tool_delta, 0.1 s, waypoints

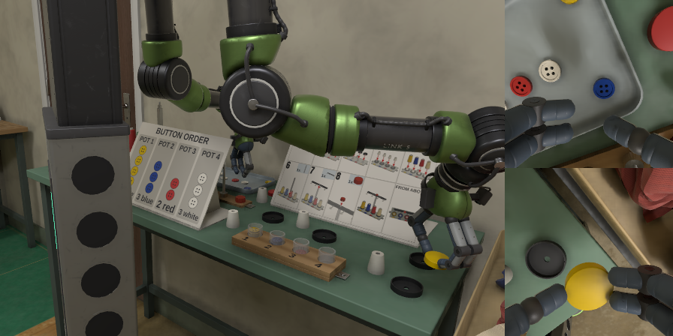R 331 336 638, 2 100 -4, 30 -4 -95, 33, tips 0 -26 129, 12 24 131, -12 24 131. L -20 380 1258, -1 100 3, 37 3 -93, 23, tips 0 21 129, 12 -20 131, -12 -20 131. Base. Camera 429, 1 27 96, 100 -3 0

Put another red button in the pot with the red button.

R500499500500500500485t500503499i500495498m500495498 L507419518500499499499t500500500i500500500m500500500 B500500500
